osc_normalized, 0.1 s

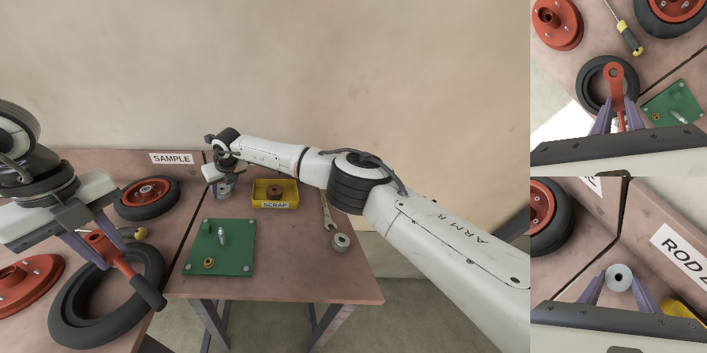R 665 68 22, 37 19 -91, 44 -90 0, 59. L 386 260 119, 0 1 -100, 76 -65 0, 25. Base. Camera 157 -12 453, 79 -12 -60, -15 -99 0

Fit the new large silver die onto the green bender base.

[-0.012, 0.002, 0.031, 0.000, 0.000, 0.000, 0.24, 0.000, 0.000, 0.000, 0.000, 0.000, 0.000, 1.00, 0.000, 0.000, 0.000]
